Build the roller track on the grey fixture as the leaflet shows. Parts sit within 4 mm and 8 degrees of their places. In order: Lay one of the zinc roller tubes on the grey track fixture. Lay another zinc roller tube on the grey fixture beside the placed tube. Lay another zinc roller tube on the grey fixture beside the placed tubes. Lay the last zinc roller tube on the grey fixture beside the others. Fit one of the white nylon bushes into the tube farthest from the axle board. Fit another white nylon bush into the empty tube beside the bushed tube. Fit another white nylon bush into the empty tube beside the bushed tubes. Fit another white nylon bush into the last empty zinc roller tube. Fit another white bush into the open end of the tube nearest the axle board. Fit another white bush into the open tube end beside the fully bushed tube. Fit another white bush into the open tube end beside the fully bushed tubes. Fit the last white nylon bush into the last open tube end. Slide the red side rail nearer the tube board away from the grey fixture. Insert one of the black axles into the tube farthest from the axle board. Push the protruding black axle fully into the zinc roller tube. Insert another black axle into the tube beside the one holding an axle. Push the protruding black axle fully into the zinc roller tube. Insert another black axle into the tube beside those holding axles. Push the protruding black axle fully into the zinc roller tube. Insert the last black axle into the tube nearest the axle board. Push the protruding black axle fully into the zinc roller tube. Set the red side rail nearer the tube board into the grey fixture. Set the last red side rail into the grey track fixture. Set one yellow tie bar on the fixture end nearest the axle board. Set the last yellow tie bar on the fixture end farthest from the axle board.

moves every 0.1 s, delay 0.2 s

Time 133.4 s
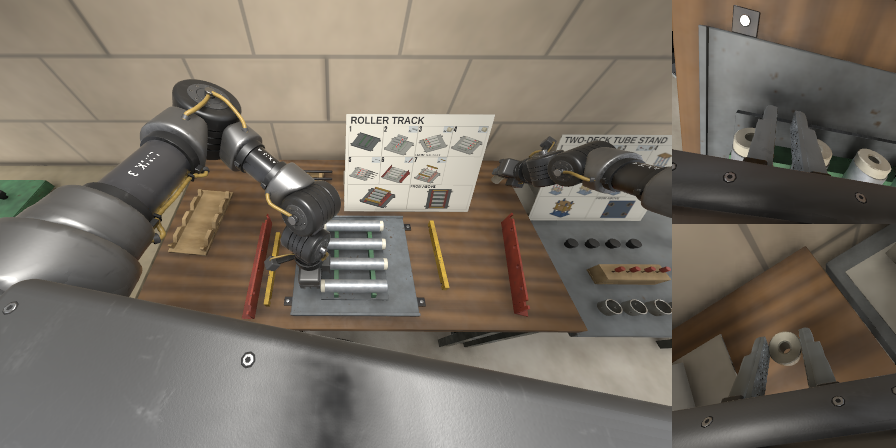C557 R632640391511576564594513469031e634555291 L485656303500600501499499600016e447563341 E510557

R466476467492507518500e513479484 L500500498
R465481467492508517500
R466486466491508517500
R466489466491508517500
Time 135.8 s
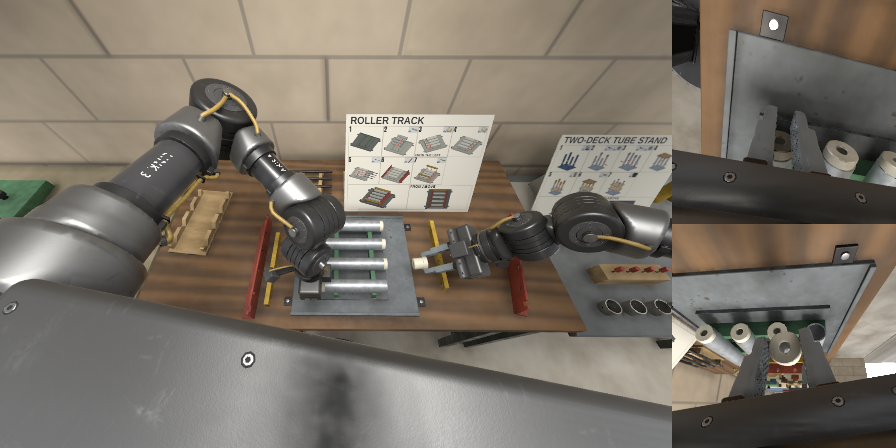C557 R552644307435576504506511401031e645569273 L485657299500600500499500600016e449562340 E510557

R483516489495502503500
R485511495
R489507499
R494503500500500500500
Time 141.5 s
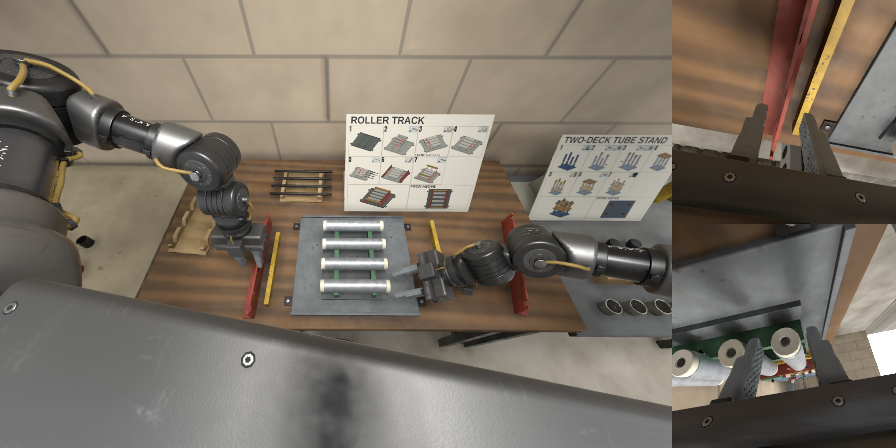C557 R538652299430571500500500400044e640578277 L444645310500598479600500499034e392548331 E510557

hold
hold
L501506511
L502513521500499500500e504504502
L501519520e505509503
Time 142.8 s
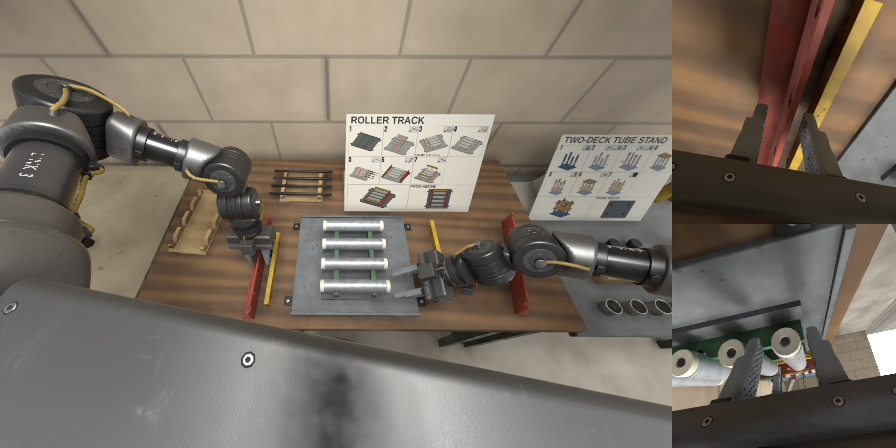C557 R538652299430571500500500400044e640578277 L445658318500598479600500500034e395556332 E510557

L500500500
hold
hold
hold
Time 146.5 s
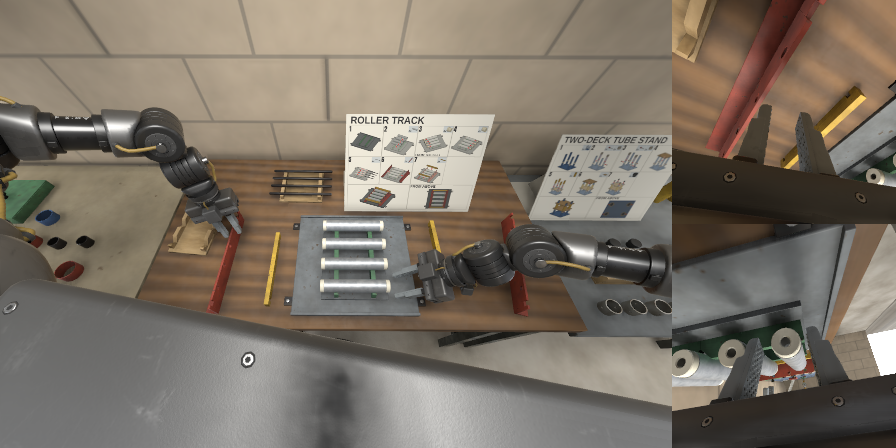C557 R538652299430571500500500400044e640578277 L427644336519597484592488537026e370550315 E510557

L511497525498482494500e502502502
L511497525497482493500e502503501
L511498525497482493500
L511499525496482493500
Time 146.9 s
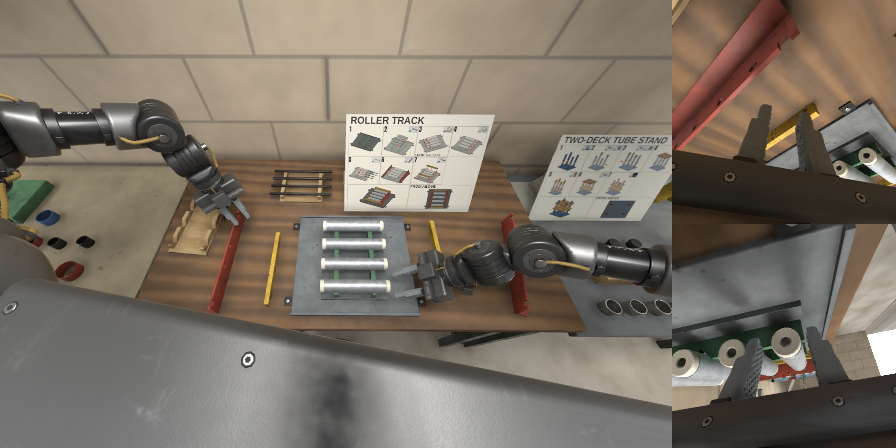C557 R538652299430571500500500400044e640578277 L432643346531594487578482561026e371551315 E510557

L511499525496483493500
L510500524495483493500
L511499525494483492500
L511500525494483492500
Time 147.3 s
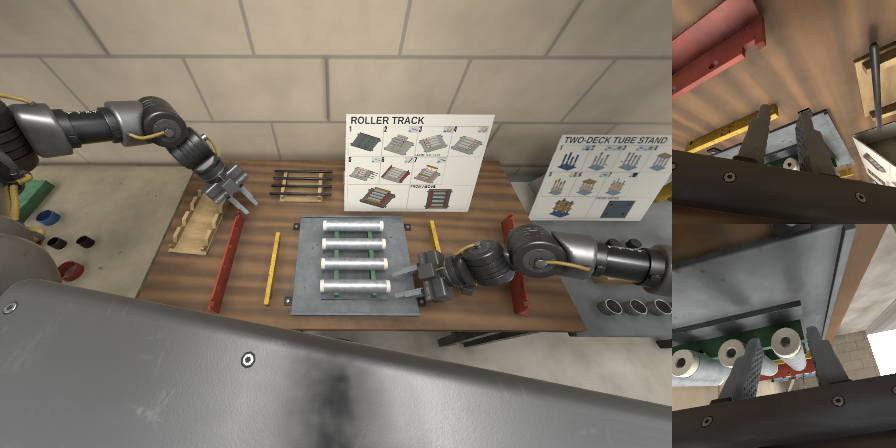C557 R538652299430571500500500400044e640578277 L436643357543590491558480579026e373554317 E510557

L511501525494484492500
L510502525493484492500
L510503525492484492500
L511505525492484492500
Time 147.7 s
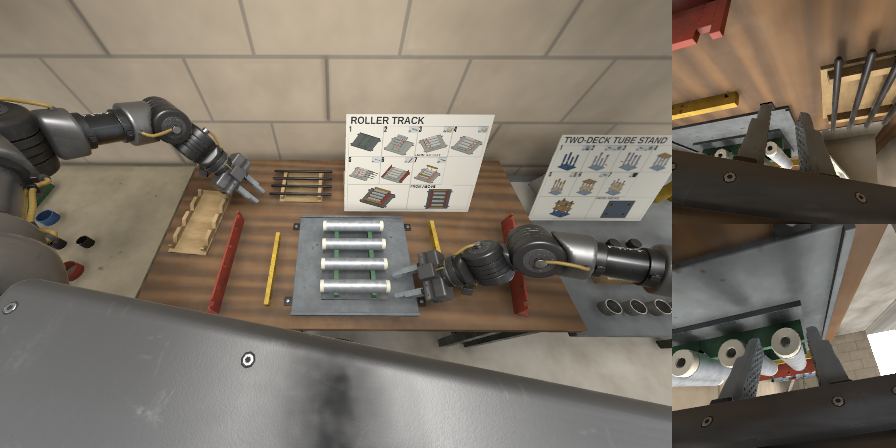C557 R538652299430571500500500400044e640578277 L440643367555583494535483592026e376559320 E510557

L511507525492485492500
L510509524491486492500
L509511523491487493500
L508513518493489494500
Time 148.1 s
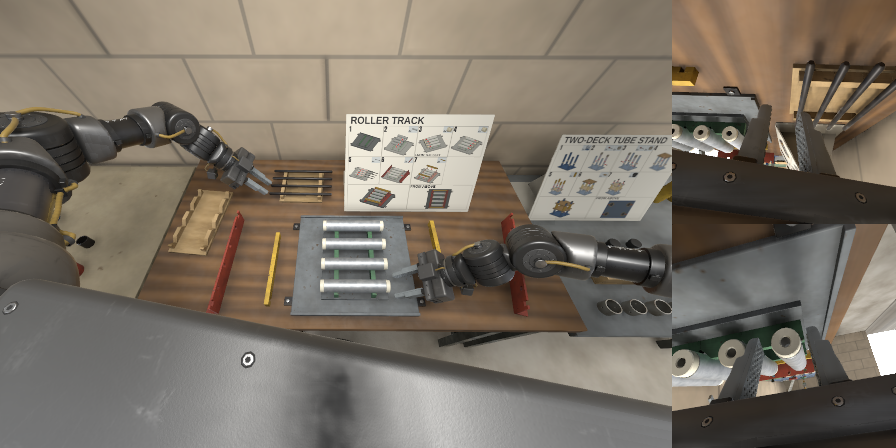C557 R538652299430571500500500400044e640578277 L445646378566575497513492599026e382565323 E510557

L505515512495493496500
L502514506498496498500
hold
hold
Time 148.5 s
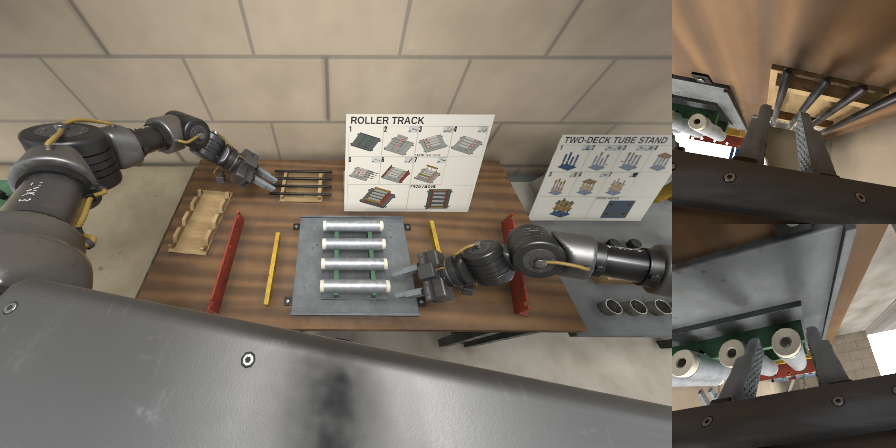C557 R538652299430571500500500400044e640578277 L447652383571571499502500600026e389572326 E510557

L500499500500500500500
hold
hold
L500509496500499500500
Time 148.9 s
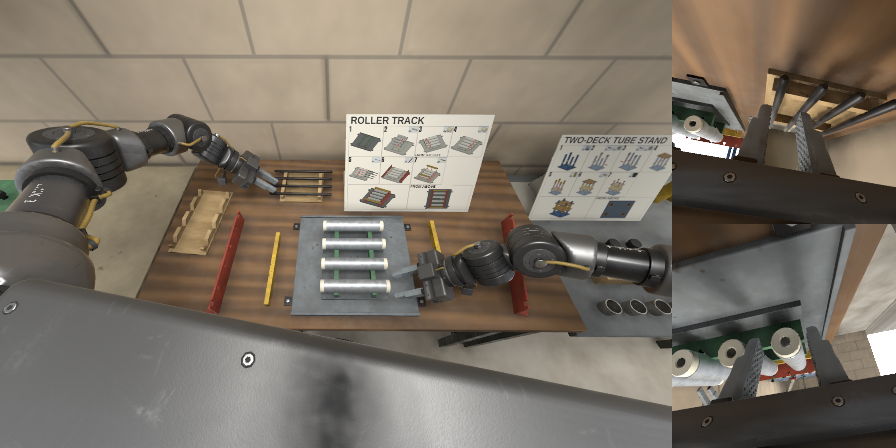C557 R538652299430571500500500400044e640578277 L447652384571571499501500600026e389572326 E510557

L499517493
L499521494
L500519498
L500514499
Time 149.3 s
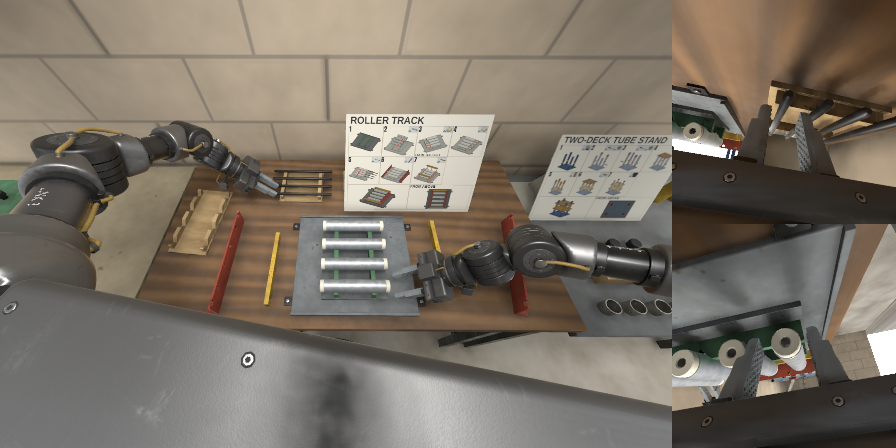C557 R538652299430571500500500400044e640578277 L447658382571571500500500600026e389575325 E510557

hold
hold
L500499500500500500474
hold
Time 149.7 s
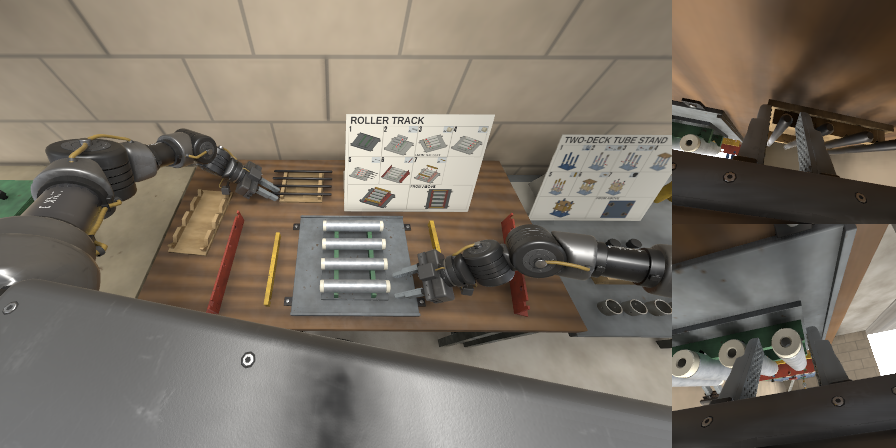C557 R538652299430571500500500400044e640578277 L447661382571571500500500600026e390577325 E510557

hold
hold
R500498500500500499472 L500498500
R500486500500500494500 L500489498
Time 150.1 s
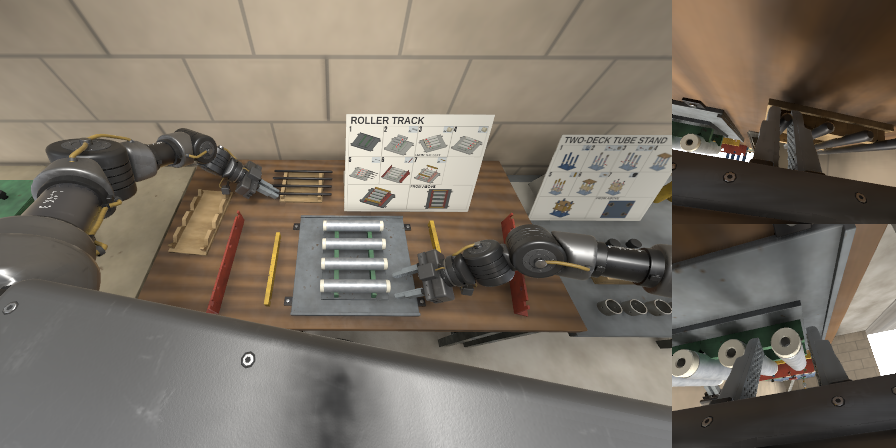C557 R538652299430571500500500400044e640578277 L447661382571571500500500600009e391577325 E510557

R500474500499499489500e492472524 L500479495
R500471500499500484500e485464534 L497473484e471482487
R500475499500500482500e477463539 L495472470
R500483499500500481500 L493473458500500499500
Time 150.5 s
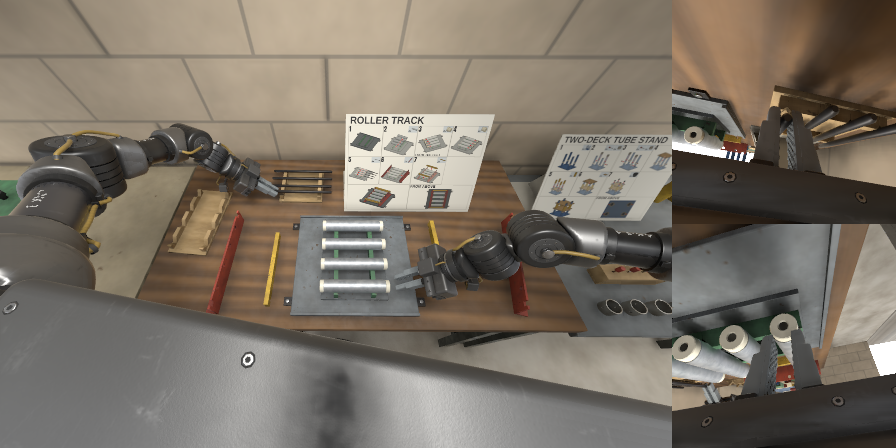C557 R538643299440580499500500400016e637568285 L446654379570571500500500600009e384573323 E510557

R501490499500499481500 L493476451
R502497500500500480500 L493481447
R502501500500500481500 L493486447
R502504500499500481500 L493491445
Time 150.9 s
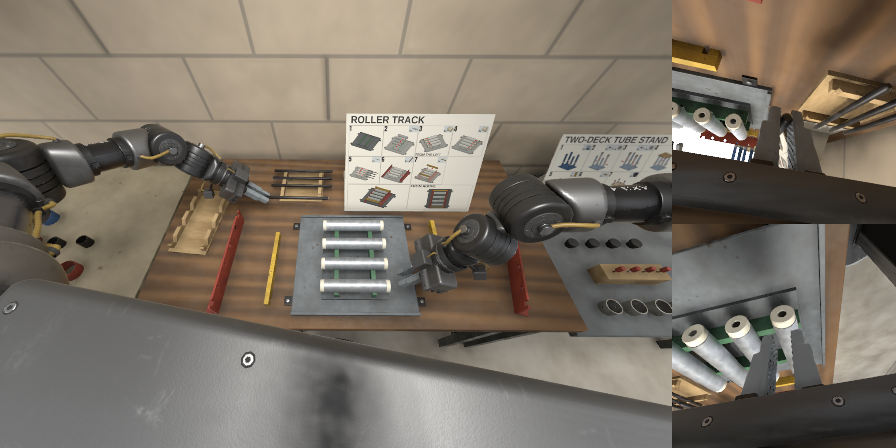C557 R538638299463593500501500400016e623555301 L444644360570571501499499600009e367567309 E510557

R502507500499500481500 L492495444
R502513500500500481500 L492499444
R502519500500500483500 L492501444
R501525500500500488500 L493503445
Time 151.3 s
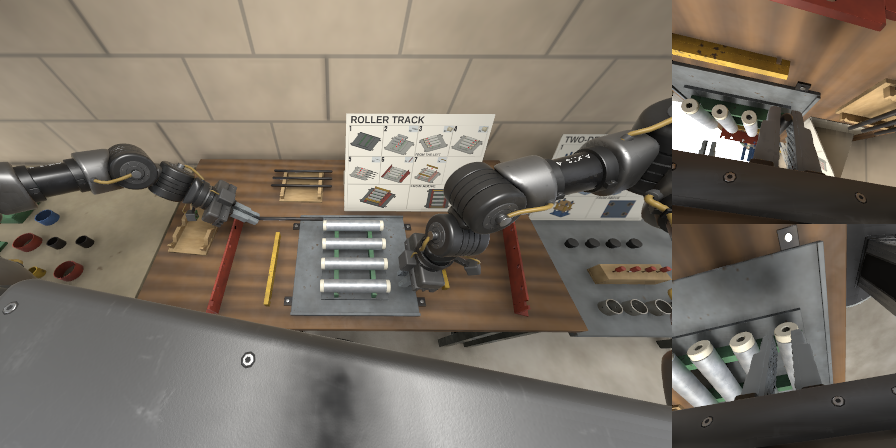C557 R539641299489599500500500400016e601549314 L441642337570571501500500600009e355564293 E510557

R501530500500500494500e478520506 L493506446
R500529500 L494512447
R498523500 L494517449
R497513499 L495521455
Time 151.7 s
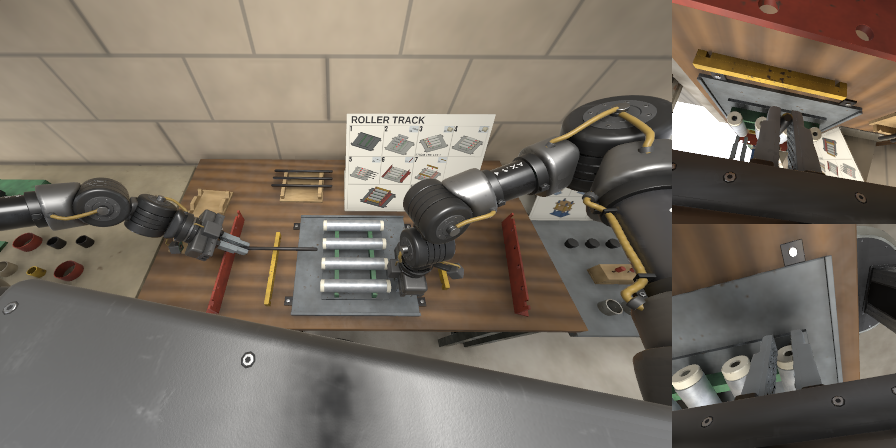C557 R539653300500600500500500400016e591557317 L439645315570571500500500600009e349562280 E510557

L496521464500499499500
R500501500 L502517476
L508510489
R501500500 L508504497
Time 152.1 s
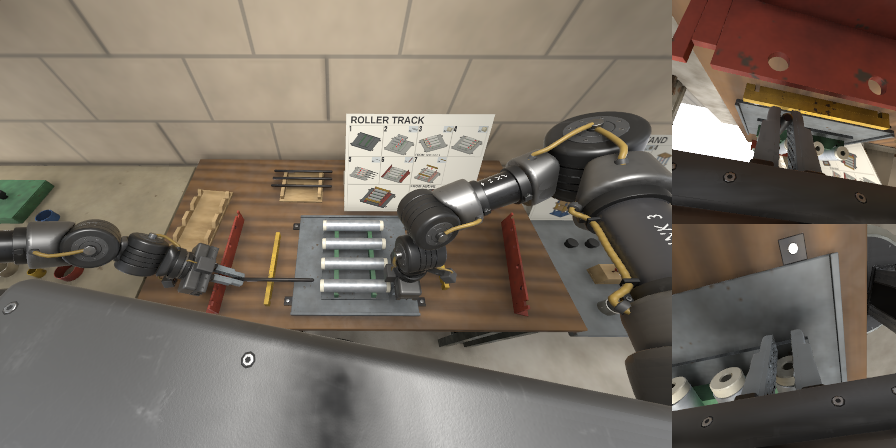C557 R539656299500600500500500400016e590560317 L438653299571571501499500600009e347563275 E510557

L504501499
hold
hold
hold
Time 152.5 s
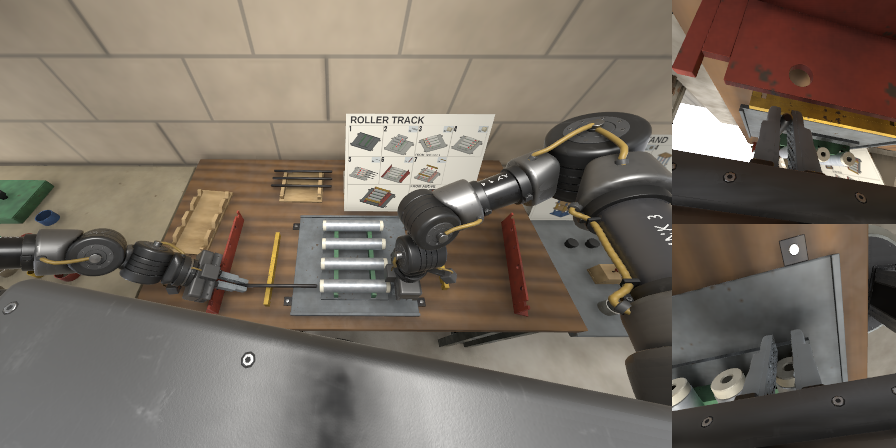C557 R538656299500600500500500400016e590560317 L439655298571571501499500600009e348564276 E510557

hold
R499500501 L505499501
R498500500 L509499501e503502508
R496499500 L511499500
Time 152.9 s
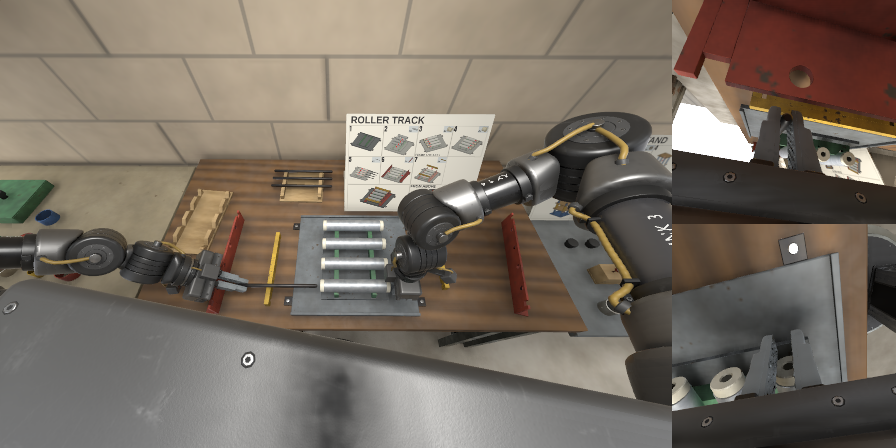C557 R538656299500600500500500400016e590560317 L440654299571571501499500600009e348564276 E510557

R497499500 L510499500
R498500500 L506499499
hold
hold
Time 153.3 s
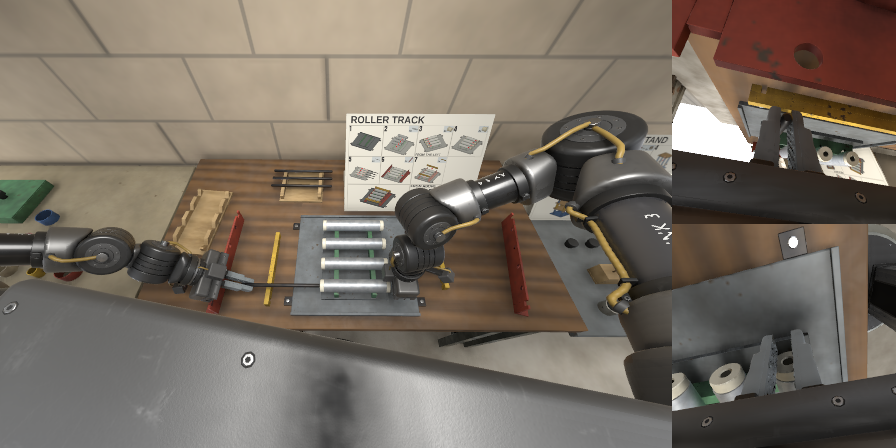C557 R537656299500600500500500400016e589560317 L444654299571571501499500600009e349566279 E510557

hold
L516500500
L531500500
L541499499
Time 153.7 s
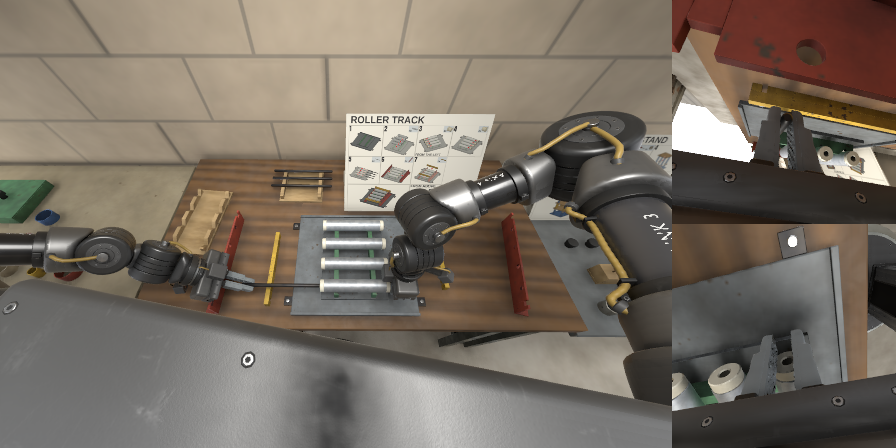C557 R537656300500600500500500400016e589560317 L446654299571571501499500600009e350567281 E510557

L543499499
L545499499
L543499499
L539499500
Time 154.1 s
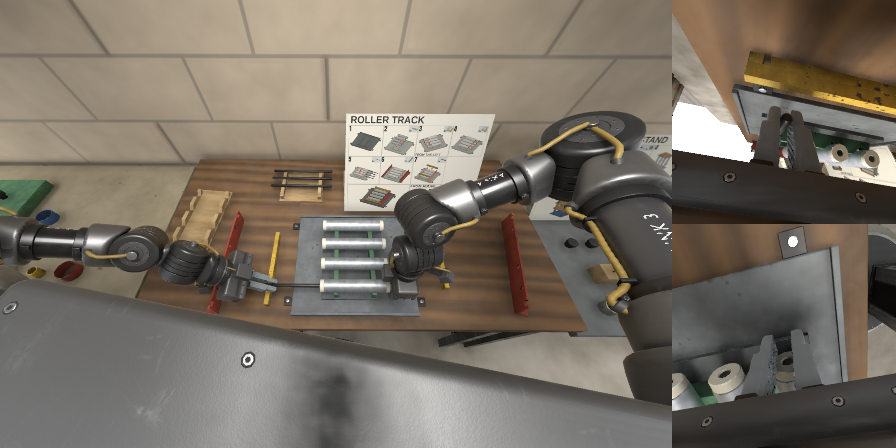C557 R537656299500600500500500400016e588560317 L463654299571571501499500600009e358577292 E510557

L533499500
L525499499
L516499499
L511499499e511503510
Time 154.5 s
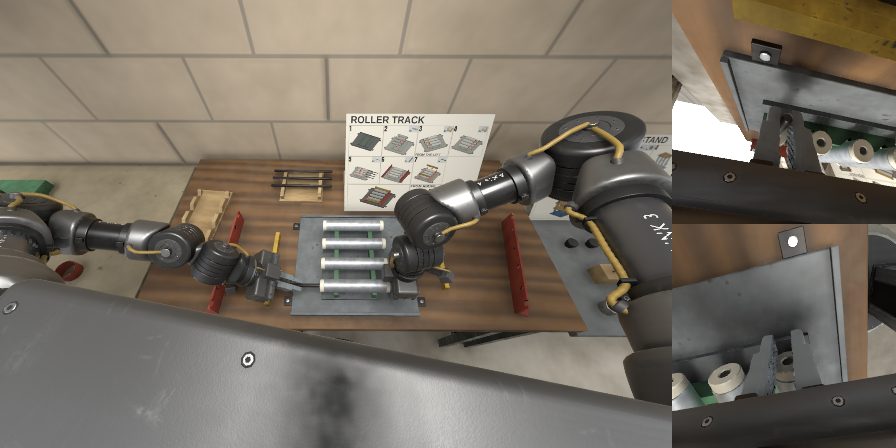C557 R537656299500600500500500400016e588560317 L477654299571571501499500600009e368585301 E510557

L509499500e510501509
L506499500e506502504
hold
hold
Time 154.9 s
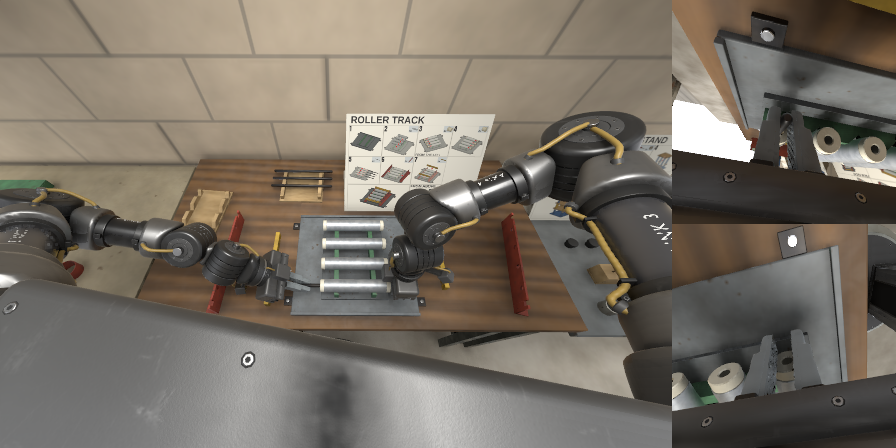C557 R537656299500600500500500400016e588560317 L481654299571571501499500600009e371587304 E510557

L500499500
hold
hold
hold
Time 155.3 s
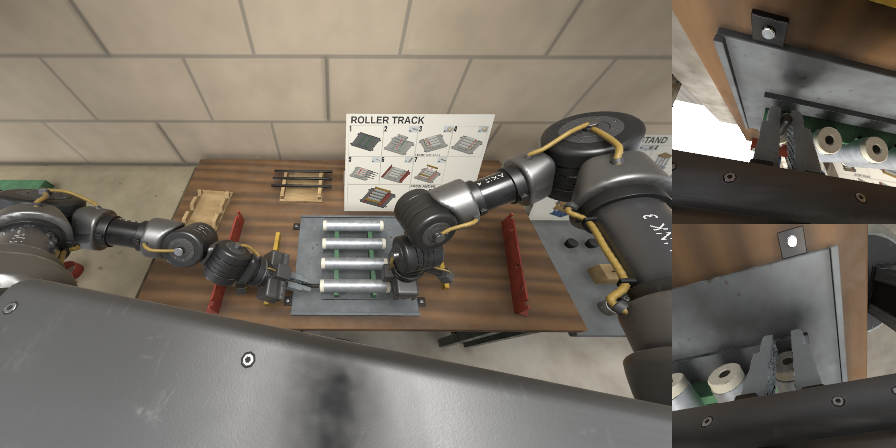C557 R537656299500600500500500400016e588560317 L481654299571571501499500600009e371587304 E510557

L501499500500500500513
hold
L500500499
hold
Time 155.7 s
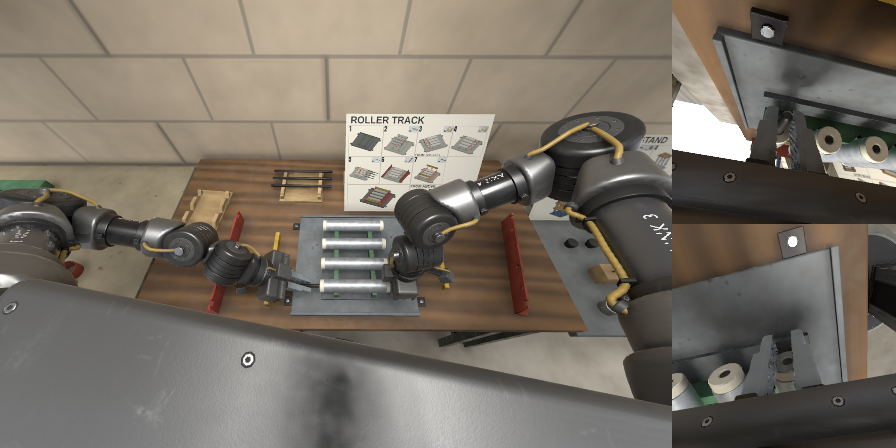C557 R537656299500600500500500400016e588560317 L482654299571571501499500600022e371587305 E510557

L493500500
L480500501
L474500502
L478500505
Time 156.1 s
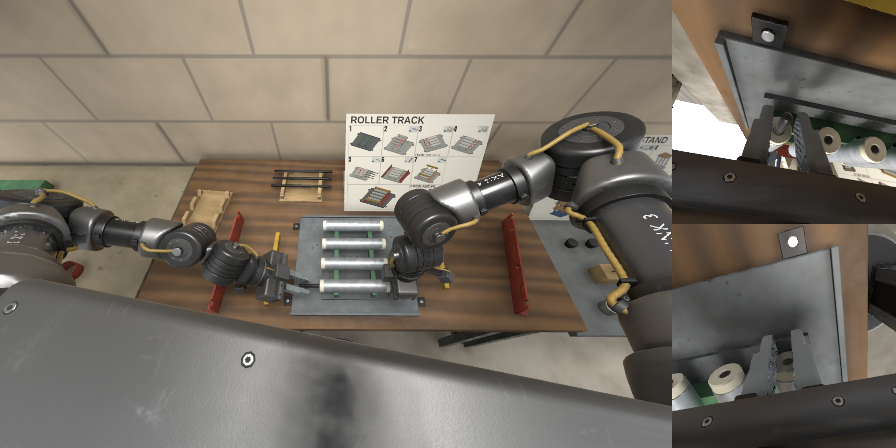C557 R537656299500600500500500400016e588560317 L478654299571571501499500600022e368585302 E510557

L490500508
L505500509
L516500507
L522500503
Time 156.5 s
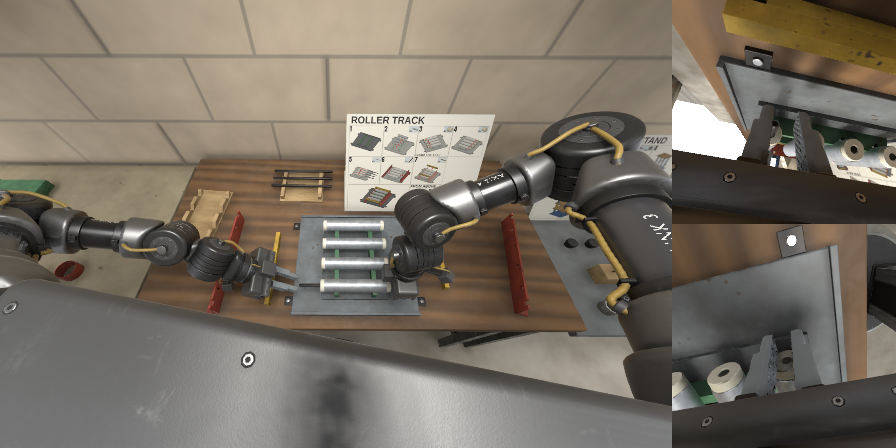C557 R537656300500600500500500400016e589560317 L473654302571571501499500600022e365582300 E510557

L522500500
L519500499
L512499499
L506499500
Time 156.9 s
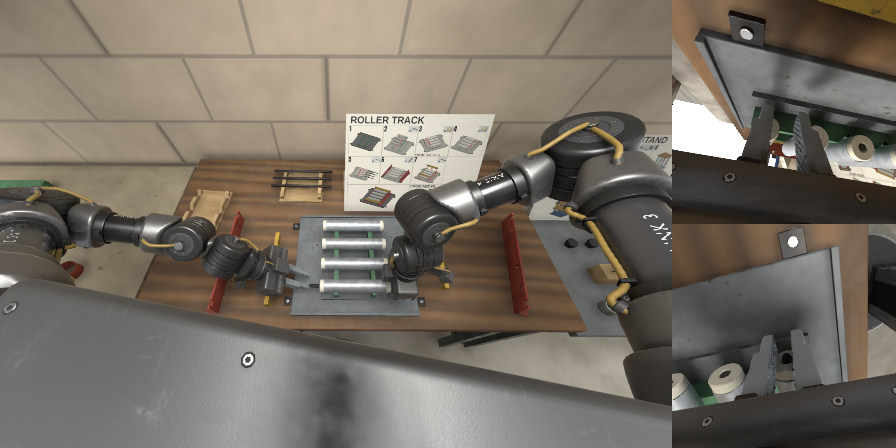C557 R537656299500600500500500400016e588560317 L482654303571571501499500600022e372586305 E510557

L498496500
L490491500
L484490510500500500504
L483494528500501501500
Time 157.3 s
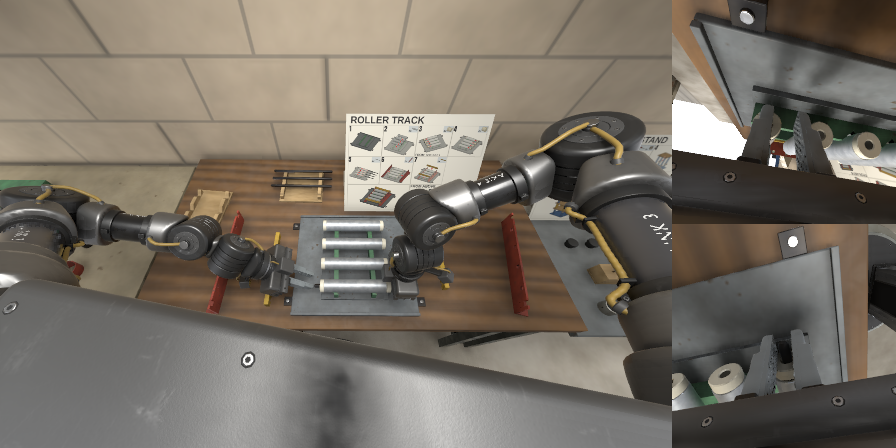C557 R537656299500600500500500400016e588560317 L481653302571571501499500600022e371585305 E510557

L483498544e496478507
L483498552500500502500
L481498555500500502500
L481498553
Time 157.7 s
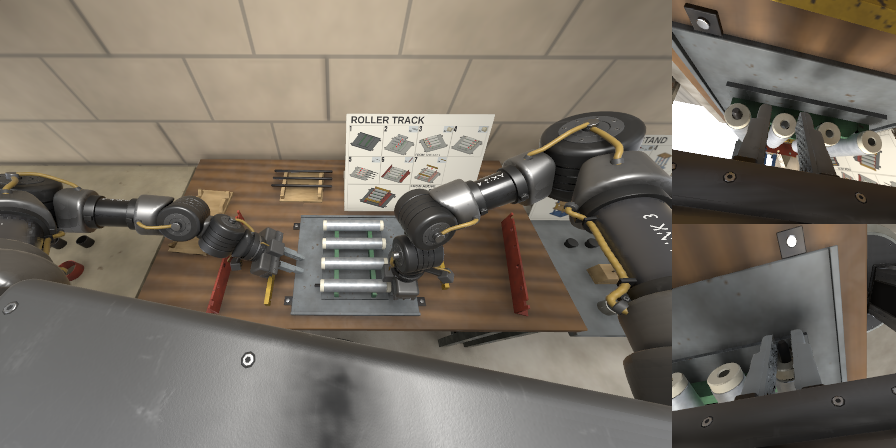C557 R537656299500600500500500400016e588560317 L474651318570572501500500600026e368577307 E510557

L481498554500500502500
L482498554
L482498555500501502500e511488515
L481499555
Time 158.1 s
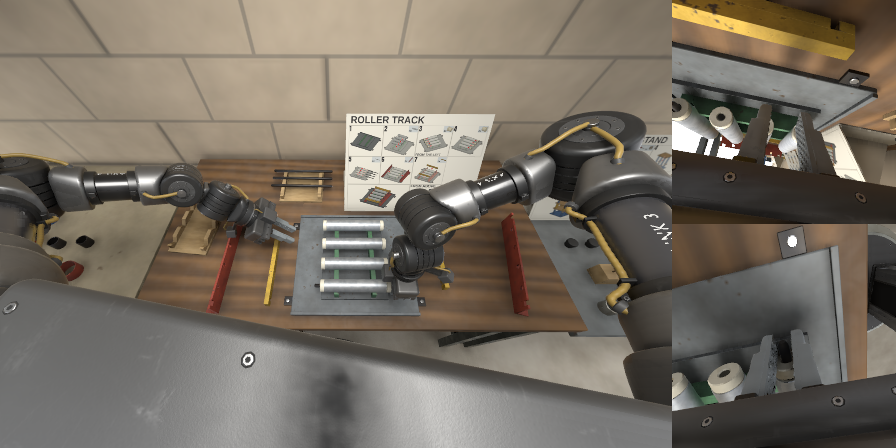C557 R537656300500600500500500400016e589560317 L466650341568573500500500600026e370572311 E510557

L482498555500500502500
L481498554
L481498553501500502500
L481499554501500502500
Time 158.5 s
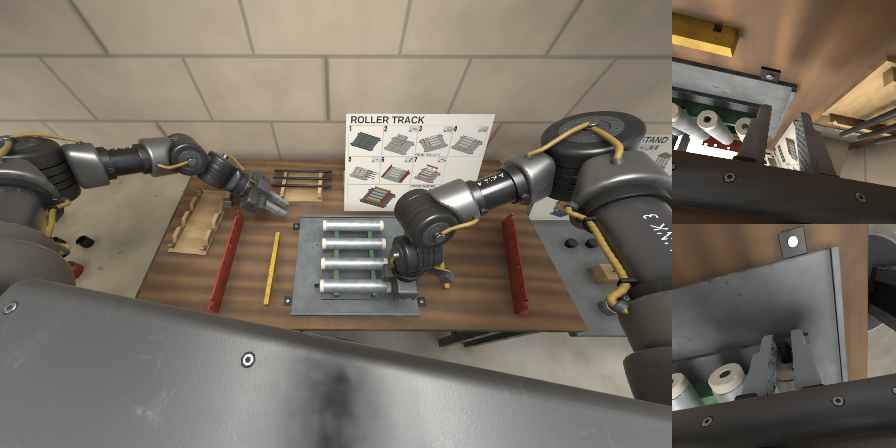C557 R537656299500600500500500400016e588560317 L457649363567574499501501600026e377569318 E510557

L482498555500500502500
L483499552500500502500
L486502543501500502500
L491509527
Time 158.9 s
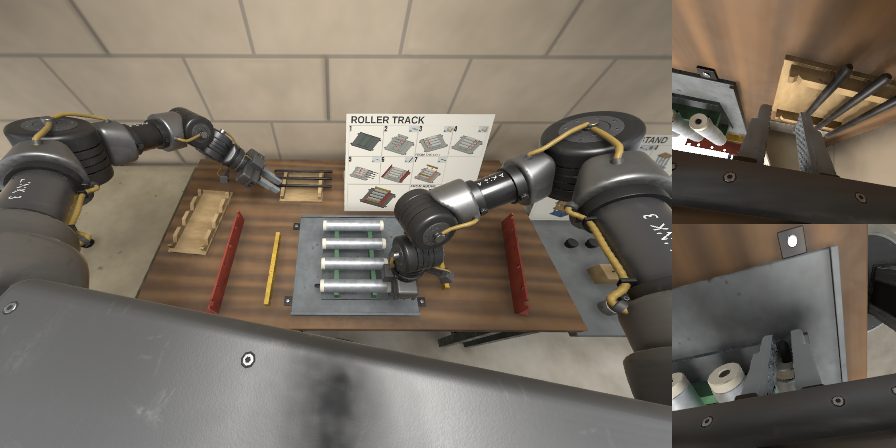C557 R537656299500600500500500400016e588560317 L449648385566576499501501600026e391567328 E510557

L495511512
L498508503
hold
hold
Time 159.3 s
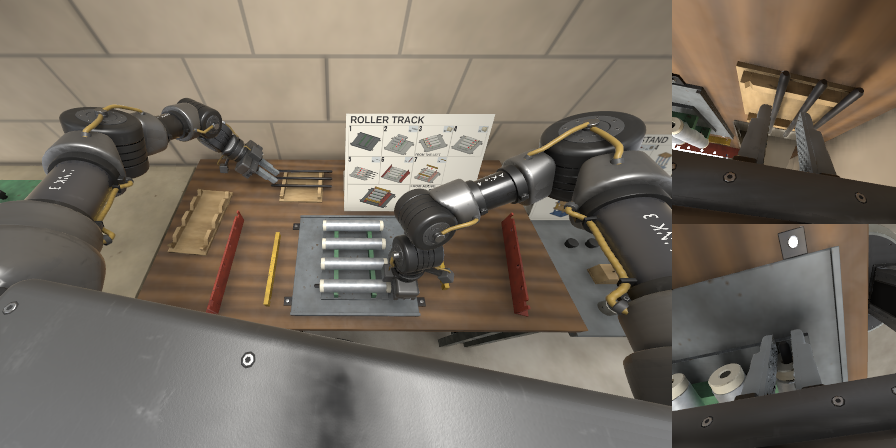C557 R537656299500600500500500400016e588560317 L446651393565576499501500600026e400569333 E510557

hold
L501509497
L501518493
L500522494
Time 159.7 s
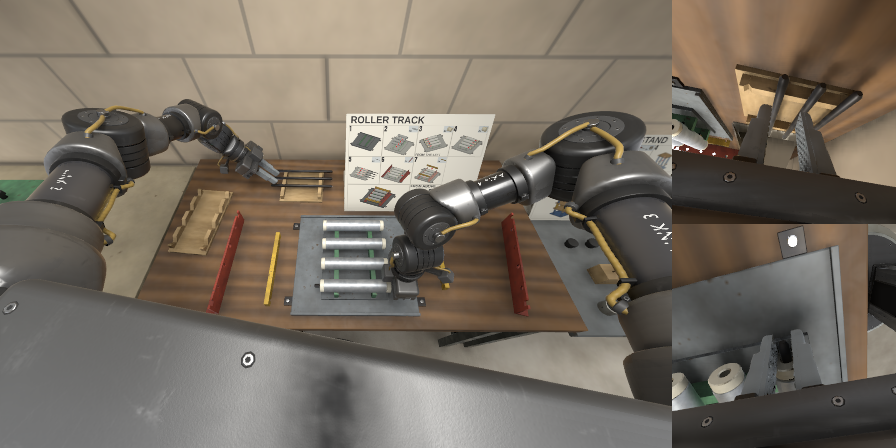C557 R537656299500600500500500400016e588560317 L446653392565576500501500600026e400569333 E510557

L499519498500499500500
L500512500
hold
hold
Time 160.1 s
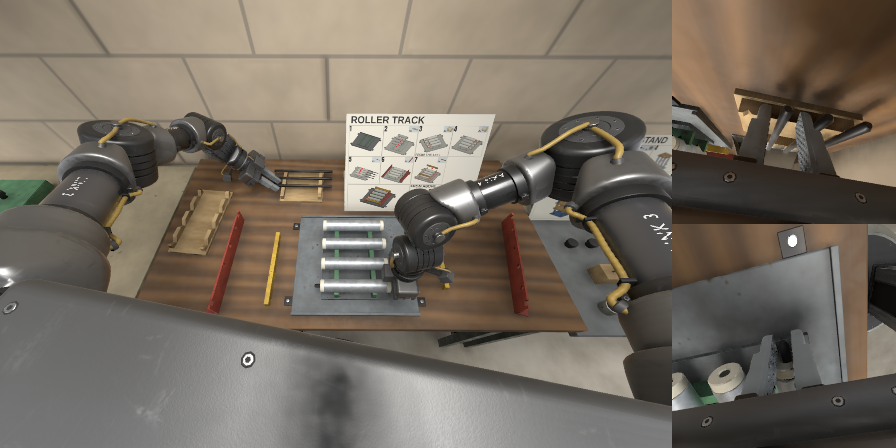C557 R537656299500600500500500400016e589560317 L447660391565576500500500600026e402575332 E510557

L500499500500500500474
hold
L500500500
hold
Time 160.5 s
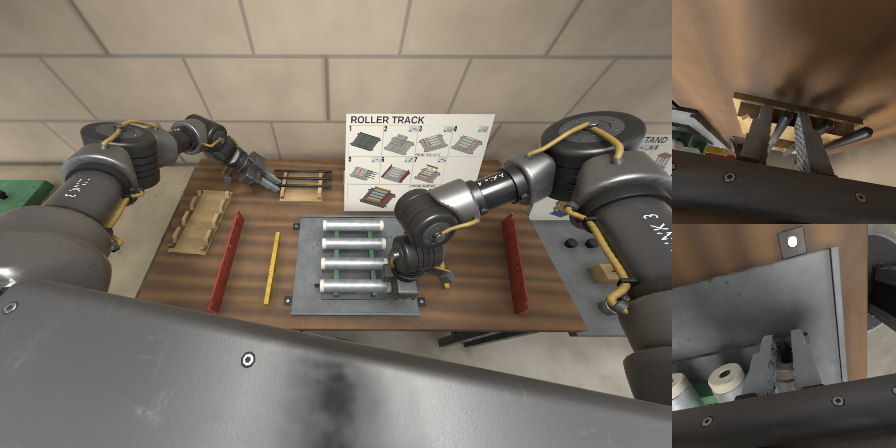C557 R537656299500600500500500400016e588560317 L446660391565576500500500600009e403575332 E510557

R500497500 L500498499
R501486500 L500489498
R503475502 L499478494
R504476514 L497470482e462477488
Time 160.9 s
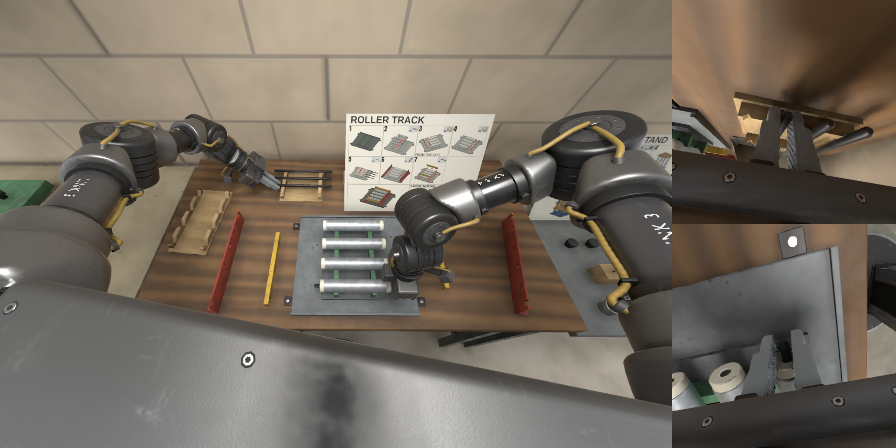C557 R537654299500600500500500400016e588558317 L446659390564577500500500600009e401573331 E510557

R504486527 L495468467
R504501535 L493471455
R503513534 L492476449
R500521522 L492483445
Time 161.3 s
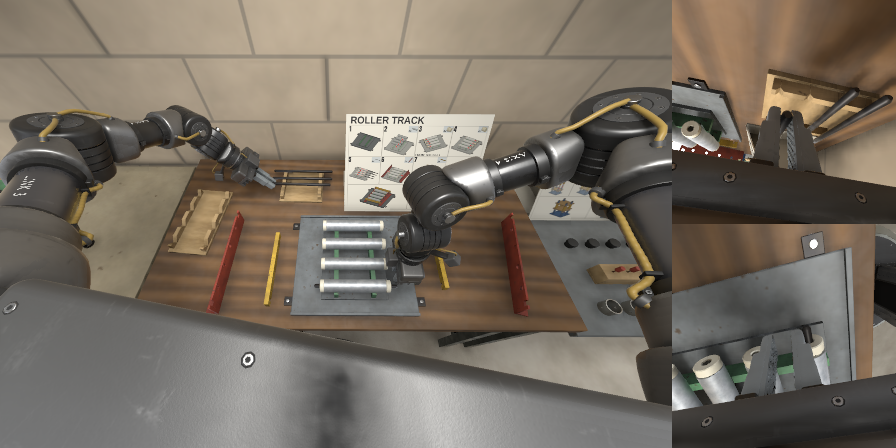C557 R539648309500600500500500400016e592552317 L445647379564577501500499600009e382565323 E510557

R498522509e493514501 L492488442499500499500
R498515501 L491493441
L491497440
L492502441
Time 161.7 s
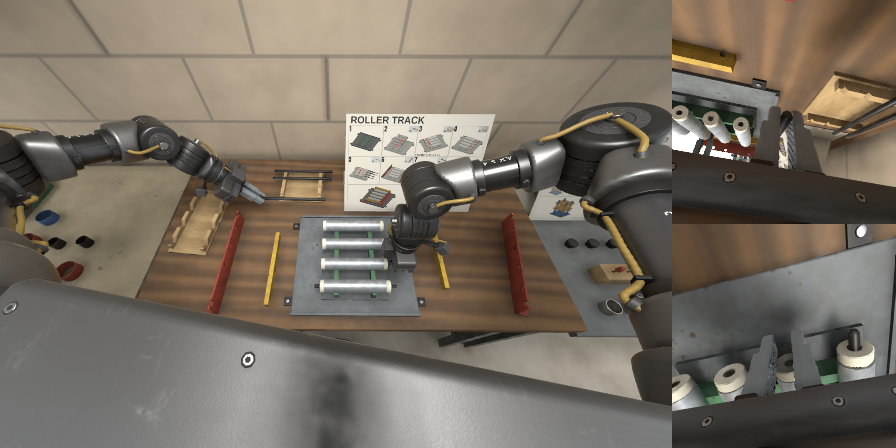C557 R538656315500600499500499400016e591557317 L442642355564577501499500600009e364562307 E510557

L492505441e475496464
L492510443e479495467
L492516445
L493521452
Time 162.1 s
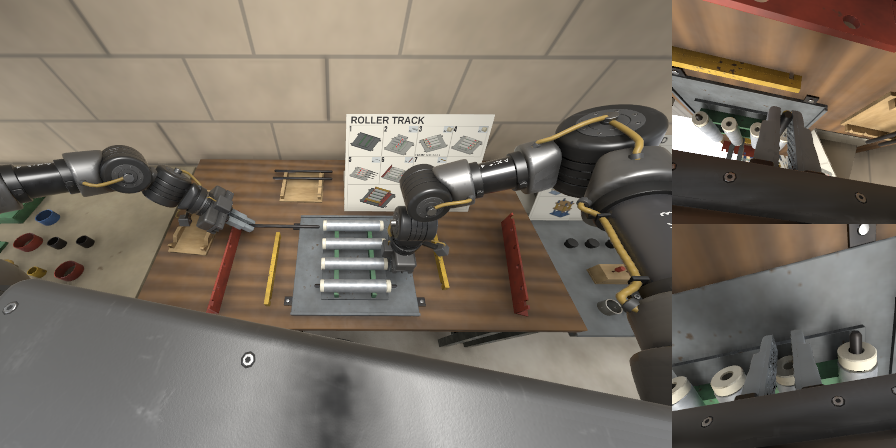C557 R538656315500600500500500400016e591557317 L439644331564577500500500600009e354561292 E510557

L495523460
L502519474
L508512488500499500500
L508505497
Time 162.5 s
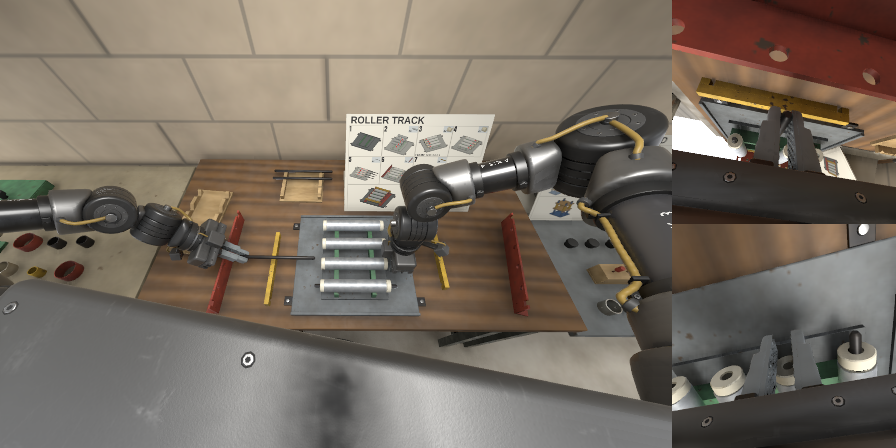C557 R538656315500600500500500400016e591557317 L437653315564577500500500600009e351563285 E510557

hold
hold
R500500499
hold
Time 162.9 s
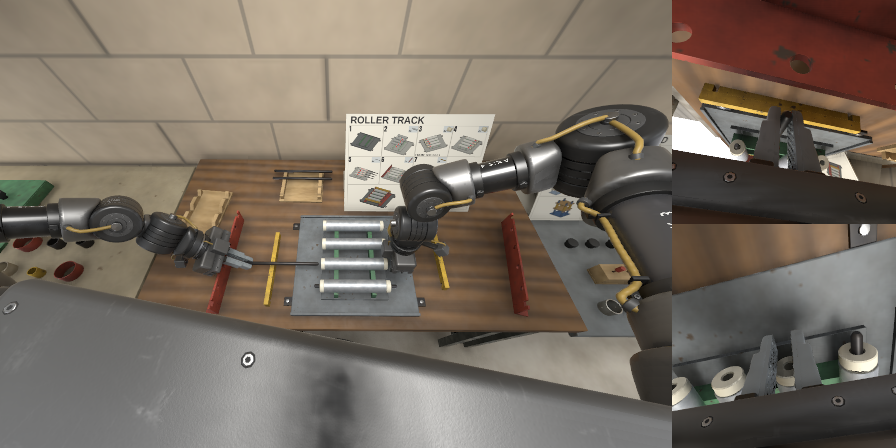C557 R538656315500600500500500400016e591557317 L439654314564577501499500600009e352564286 E510557

R500500500 L502499500500500499500
R498500500 L506499500
R497500500 L509499499500501499500
R497500500 L510500499
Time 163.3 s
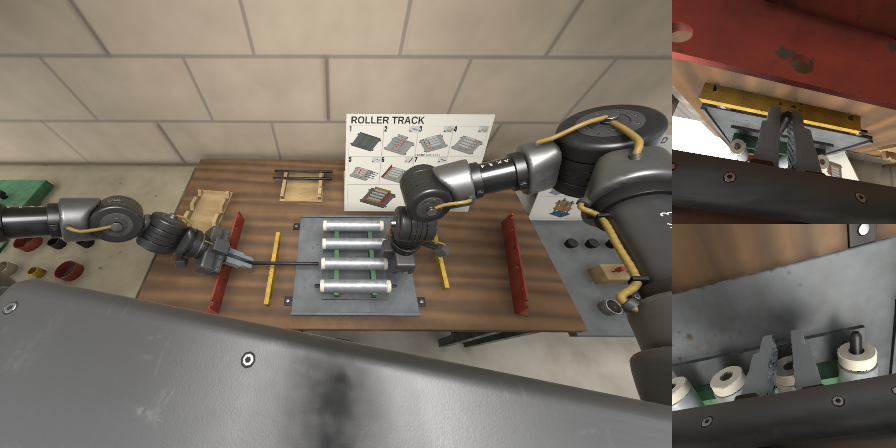C557 R538656315500600500500500400016e591557317 L440654314564577501499500600009e352565286 E510557

R498500500 L508500500500500499500
hold
L502499500
hold
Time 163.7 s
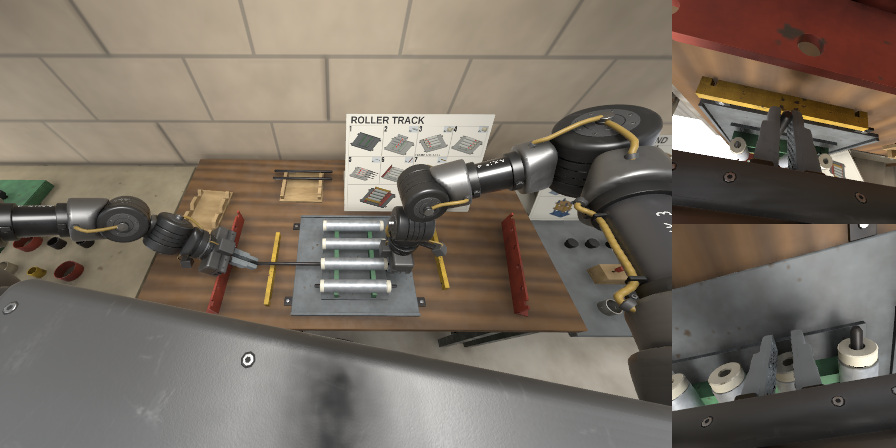C557 R537656315500600500500500400016e590557317 L443654314565576501499500600009e353566288 E510557

hold
hold
L515499499
L531499499
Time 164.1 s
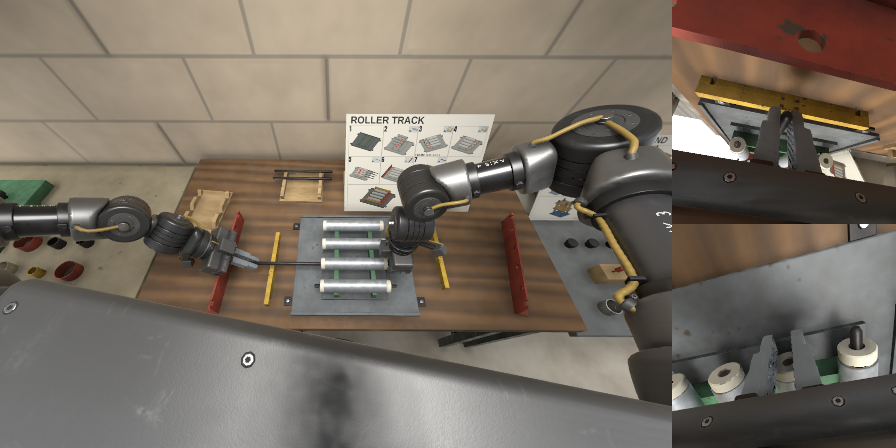C557 R537656315500600500500500400016e590557317 L443654314565576501499500600009e353566288 E510557

R500500500 L542499499
L543499500
L543499500e526515530
L542499499e529513531
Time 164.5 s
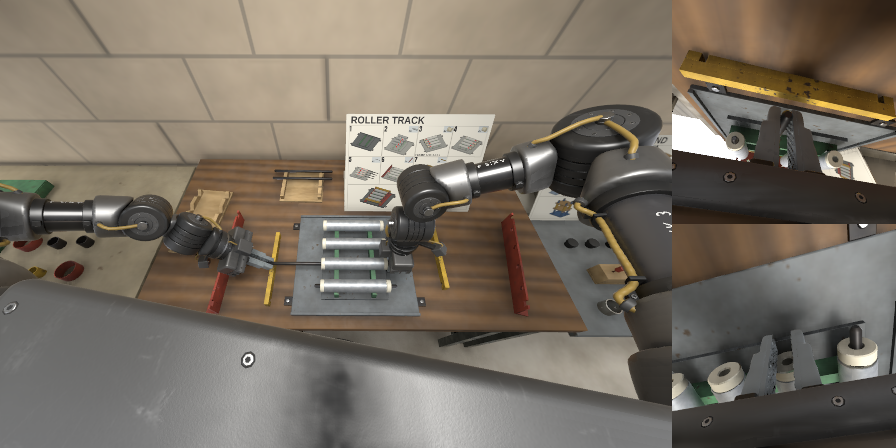C557 R537656315500600500500500400016e590557317 L458654314565576501499500600009e360572298 E510557

L539499499e529513528
L534499499
L524499500
L516499500
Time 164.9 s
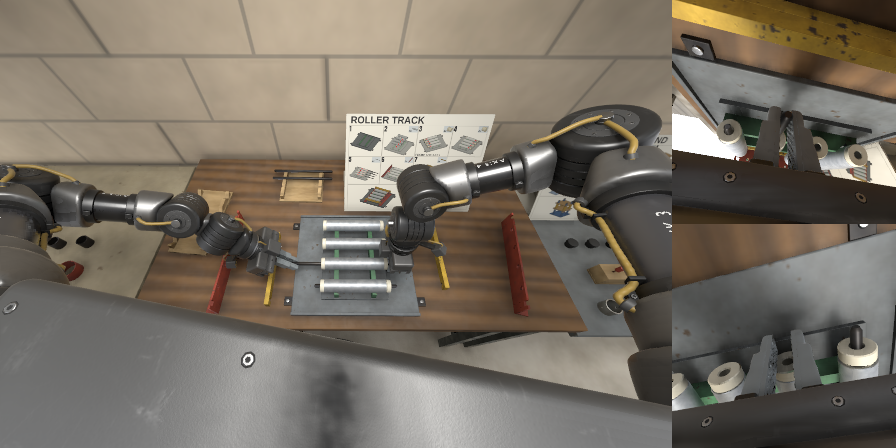C557 R537656315500600500500500400016e590557317 L474654314565576501499500600009e371577310 E510557

L511499500
L510499499
L507500499
hold
